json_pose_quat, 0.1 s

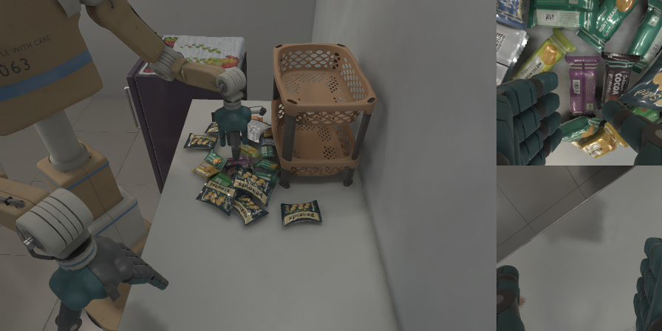R 662 -241 243, 0 0 -100, 0 100 0, 156, tips 0 -96 181, 43 93 184, 14 93 184, -14 93 184, -43 93 184. L 433 411 90, 1 -1 -100, 71 -71 1, 55, tips 0 44 180, 43 -37 184, 14 -37 184, -14 -37 184, -43 -37 184. Camera 1059 -297 892, -45 57 -69, 79 61 -1
{"right": {"position": [0.662, -0.241, 0.243], "rotation": [0.001, 0.000, -1.000, 0.002], "gripper": 0.156, "thumb": [0.000, -0.096, 0.181], "index": [0.043, 0.093, 0.184], "middle": [0.014, 0.093, 0.184], "ring": [-0.014, 0.093, 0.184], "little": [-0.043, 0.093, 0.184]}, "left": {"position": [0.433, 0.411, 0.090], "rotation": [0.005, 0.924, 0.383, 0.004], "gripper": 0.055, "thumb": [0.000, 0.044, 0.180], "index": [0.043, -0.037, 0.184], "middle": [0.014, -0.037, 0.184], "ring": [-0.014, -0.037, 0.184], "little": [-0.043, -0.037, 0.184]}}

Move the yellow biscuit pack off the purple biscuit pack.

{"right": {"rotation": [0.001, 0.000, -1.000, 0.001]}, "left": {"position": [0.434, 0.412, 0.089], "gripper": 0.049, "thumb": [0.000, 0.037, 0.178], "index": [0.043, -0.034, 0.183], "middle": [0.014, -0.034, 0.183], "ring": [-0.014, -0.034, 0.183], "little": [-0.043, -0.034, 0.183]}}
